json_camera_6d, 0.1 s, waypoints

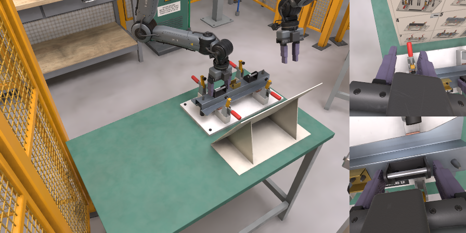R 204 -127 1353, 3 73 69, -85 38 -37, 85. L 483 -240 1224, 15 92 37, -97 21 -13, 38. Base. Camera 986, -2 -72 -69
{"right": {"position": [0.204, -0.127, 1.353], "rotation": [0.526, 0.574, -0.628, -0.850, 0.377, -0.367], "gripper": 0.085}, "left": {"position": [0.483, -0.240, 1.224], "rotation": [0.197, 0.338, -0.920, -0.969, 0.208, -0.131], "gripper": 0.038}, "base": [0.000, 0.000, 0.000]}

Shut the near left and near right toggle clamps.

{"right": {"position": [0.204, -0.129, 1.351], "rotation": [0.527, 0.574, -0.627, -0.849, 0.378, -0.368], "gripper": 0.085}, "left": {"position": [0.483, -0.240, 1.224], "rotation": [0.199, 0.346, -0.917, -0.970, 0.206, -0.132], "gripper": 0.038}, "base": [0.000, 0.000, 0.000]}
